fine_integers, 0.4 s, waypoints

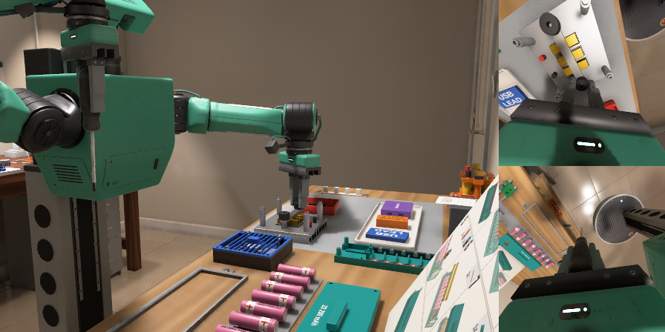R 333 -328 304, -1 0 -100, -95 32 1, 29. L 536 121 61, 0 0 -100, -83 56 0, 24. Base. Camera 877 -852 309, -43 89 -15, 90 44 -1
33315,-32752,30385,18309,-25394,-52,2874,53584,12132,6089,-14756,27728,-29,2358,0,0,0

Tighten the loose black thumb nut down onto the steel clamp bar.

33344,-32736,30436,18311,-25387,-57,0,53615,12169,6003,-268,31429,-17,0,8,-3,-2
